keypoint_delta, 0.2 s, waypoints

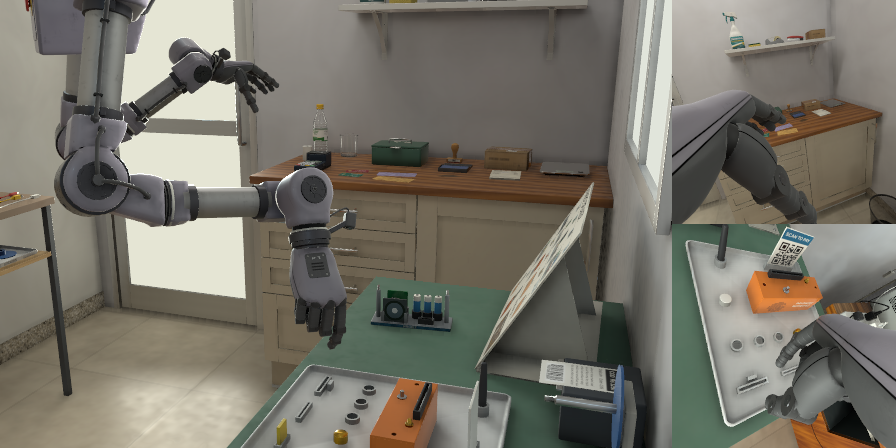R -24 444 995, -13 97 21, 36 24 -90, 21, tips 15 21 124, 23 71 125, 5 43 75, -11 40 67, -27 37 60. L -184 131 1743, 62 77 15, -31 41 -86, 96, tips 15 13 123, 26 -106 124, 5 -107 125, -16 -106 122, -40 -102 103. Base. Camera 550, 0 26 97, 100 1 0

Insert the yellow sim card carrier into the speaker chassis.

R459501476545513475524501477t500501500i500500500m500500500r500500500l500500500 Lt499500500i500501500 B500500500
